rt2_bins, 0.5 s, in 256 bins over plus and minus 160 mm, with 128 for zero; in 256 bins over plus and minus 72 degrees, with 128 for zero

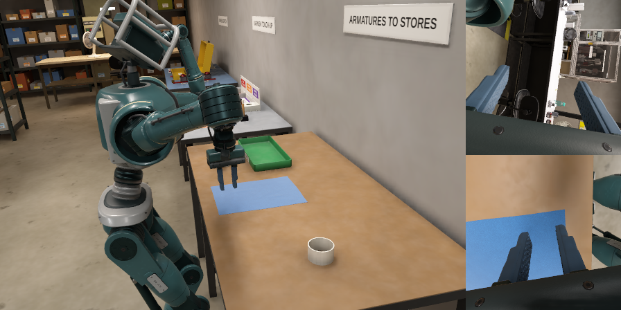R 281 -172 104, 1 -1 -100, -100 -9 -1, 30. L 41 347 471, -80 -50 -32, -40 6 91, 79. Base. Camera 131 -1278 633, 14 92 -36, 98 -18 -6

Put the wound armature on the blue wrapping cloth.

0 125 133 123 128 128 121 185 218 68 104 194 164 185 71 128 128 128
